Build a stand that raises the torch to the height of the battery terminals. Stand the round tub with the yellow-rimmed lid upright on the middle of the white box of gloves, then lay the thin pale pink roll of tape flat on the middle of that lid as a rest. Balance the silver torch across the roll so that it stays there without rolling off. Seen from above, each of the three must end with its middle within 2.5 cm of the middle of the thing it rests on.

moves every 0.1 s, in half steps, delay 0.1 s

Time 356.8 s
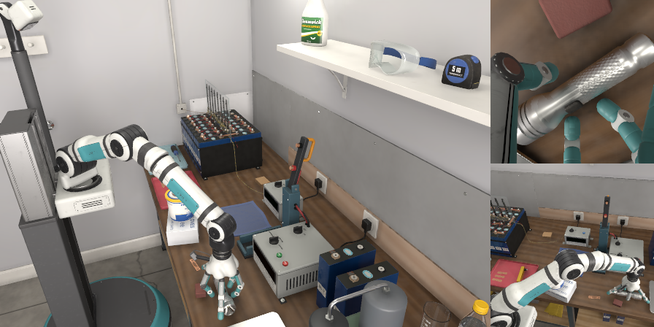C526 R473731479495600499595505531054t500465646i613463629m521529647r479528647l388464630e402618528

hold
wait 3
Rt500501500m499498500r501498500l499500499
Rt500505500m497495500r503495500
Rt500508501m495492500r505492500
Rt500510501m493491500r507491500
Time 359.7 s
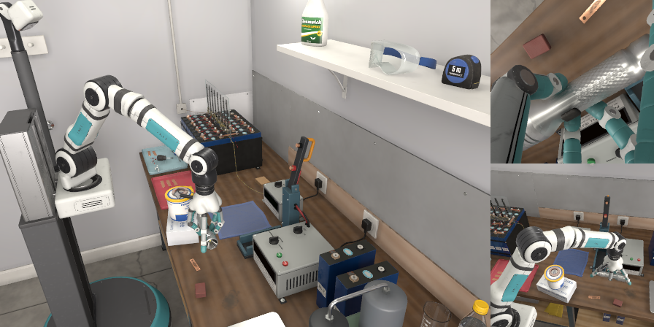C526 R460687507496600499595505531026t500479647i600467640m512517646r488517647l401468640e382582548

R453458596
R451470599r506487493l501500500
R449482601502500501500m495488494l504501502
R451490602l506502503
R451494602
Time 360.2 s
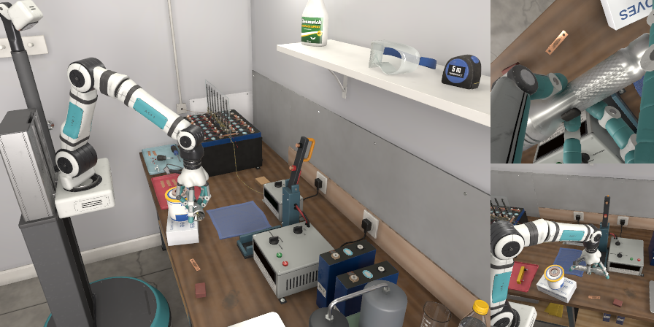C526 R447679533495600499595505531026t500479647i600467640m512517646r488517647l405469642e366570561

R449496601
R449498601l503501501
R451500599
R456502593
R460504581
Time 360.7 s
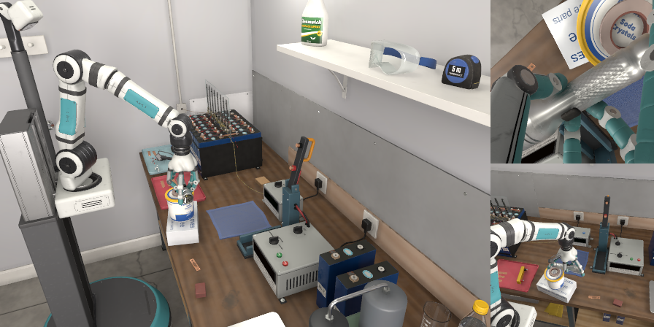C526 R434679560495600499595505531026t500479647i600467640m512517646r488517647l411471645e352565571

R467510566t500516491m496488494r505486492
R474516551503500503500
R482518535
R490514522
R494508511
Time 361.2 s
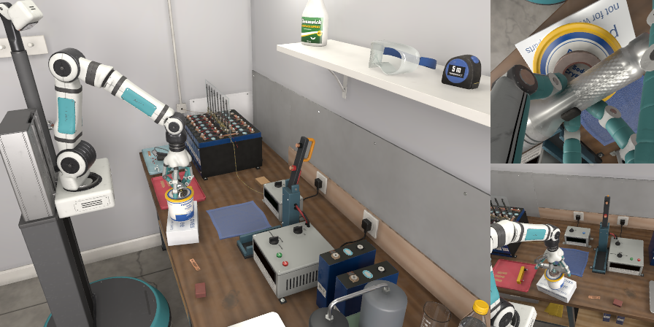C526 R427683575494600500595506531026t500478647i600467640m512517646r488516646l411471645e347564574

R496502502501500498500
R500498497r504487493
R500496497
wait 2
R500498497
hold
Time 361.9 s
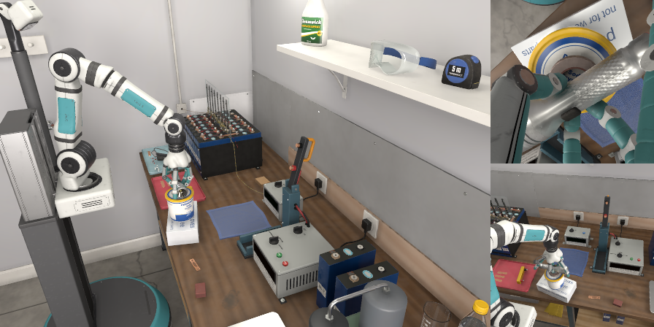C526 R427684576495600500595505531026t500478647i600467640m512517646r488516646l411471645e346564574

R500498497
hold
hold
R498508499m497488495
R498516499
R500520500
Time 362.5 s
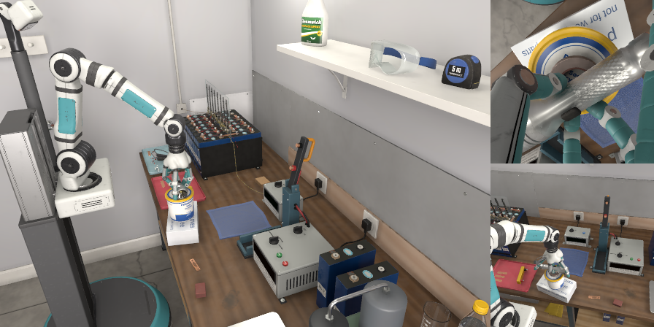C526 R427685575495600500595505531026t500478647i600467640m512517646r488516646l411471645e347564574

R500516500
R498510499
R498502499
Rr503486494
hold
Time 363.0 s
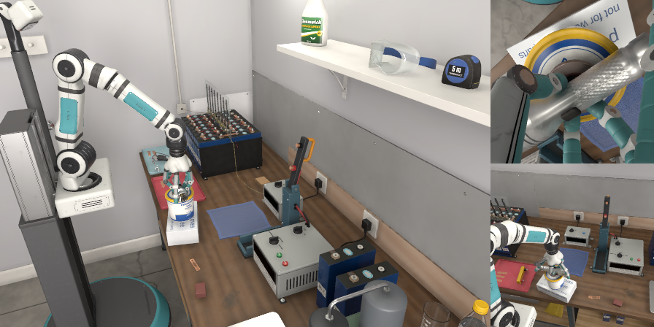C526 R427688575495600500595505531026t500478647i600467640m512516646r488516646l411471645e350564574

R498500499t500513493m497491496r503490495
Rt500504498m499497499r501496499
Rt500499500m501500500r500501500
Rm501501500
Rr499501500
Rt500500499m501501500r499502500
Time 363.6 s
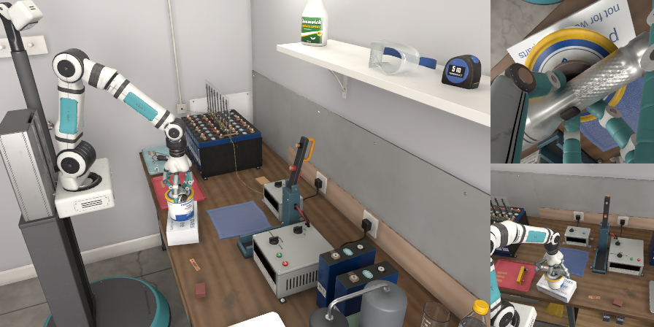C526 R427688575495600500595505531028t500476647i600467640m513517647r488517646l411471645e349564574

Rt500498499i501500499m503503500r497504500l498499499
Rt500494499i505499496m505507500r495507500l491497495
Rt500490499i508498494m508511500r492511500l487496493
Rt500491500i510497492m509513500r490513500l483494490
Ri508497493m508512500r491512501l486495491
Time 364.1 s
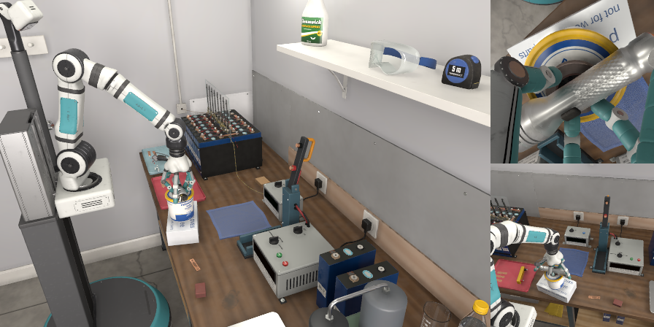C526 R427688575495600500595505531045t500468646i605466636m518524646r483524646l402468640e350564574

Rm506509500r495507501l489497492
R498496499t500497500i503499497m503504500r499502500l494498495
R498484499t500494500i502499498m501502500r499502500
R498470499t500491500m502503500r497504500
R500456500t500490500m504505500r495506500
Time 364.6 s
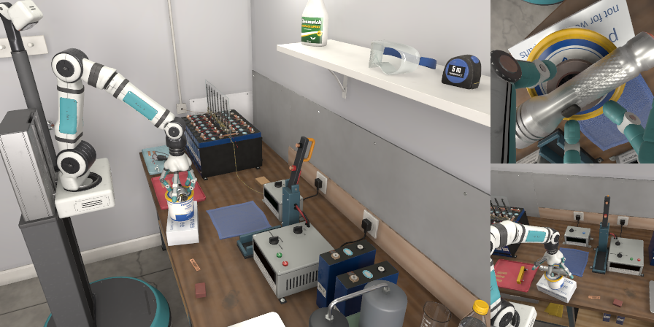C526 R427685575495600500595505531068t500459646i612464630m525535646r475534646l388464630e347564574

R500442500l499500499
R500430497r498503500
R500424497
R498422499
R498424499
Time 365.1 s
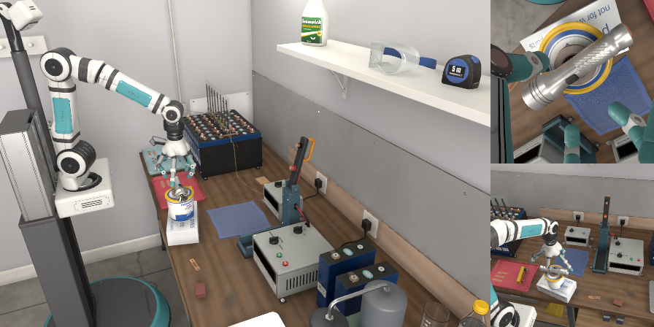C526 R427669575495600500595505531080t500452646i612463630m528539646r472538646l387464629e340563573

R498432499
R500444497
R501460498
R501472498
R498486499
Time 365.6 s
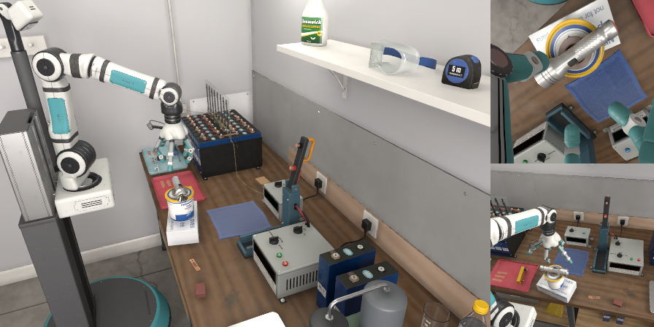C526 R427654575495600500595505531080t500452646i612463630m528539646r472538646l387463629e333562573

hold
hold
hold
hold
hold
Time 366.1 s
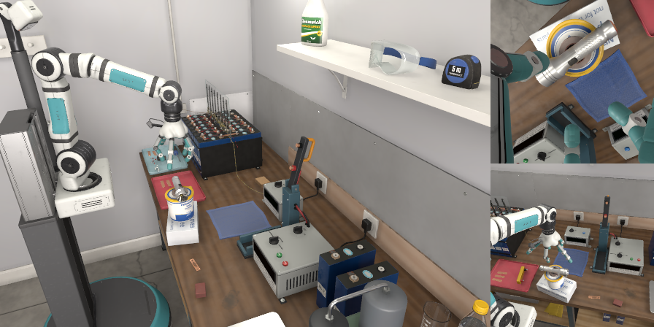C526 R427653575495600500595505531080t500452646i612463630m528539646r472538646l387463629e333562573

hold
hold
hold
hold
hold
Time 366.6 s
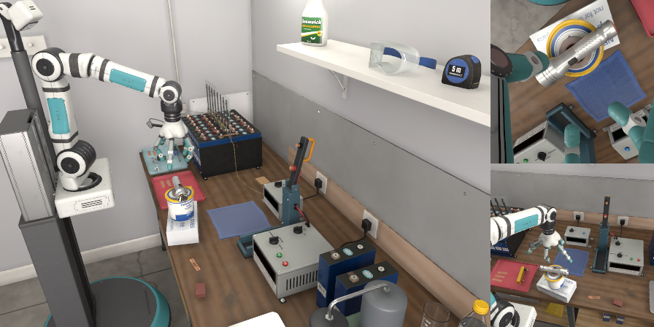C526 R427653575495600500595505531080t500452646i612463630m528539646r472538646l387463629e333562573

done
